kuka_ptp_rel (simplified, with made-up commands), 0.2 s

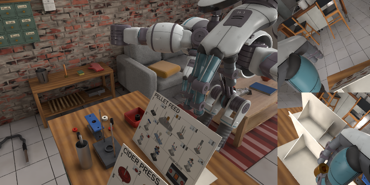R joints 120 12 -81 137 -115 97 -83, 399 174 302, 1 2 -100, 90 43 1, 22, tips 22 36 153, 35 78 155, 8 78 154. L joints 122 67 -53 92 73 -103 28, 678 524 576, 0 0 -100, -98 -19 0, 119, tips 21 14 152, 30 -130 154, 6 -130 154. Torso joints 478. Base. Camera 989 773 793, -40 -76 -51, -87 48 -3

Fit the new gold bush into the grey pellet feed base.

R: PTP_REL {A1 1.29, A2 3.45, A3 2.15, A4 -2.55, A5 2.73, A6 0.04, A7 -3.20}
R: GRIP(7.1)
L: PTP_REL {A1 -0.01, A2 0.08, A3 0.03, A4 0.03, A5 0.05, A6 0.02, A7 -0.02}
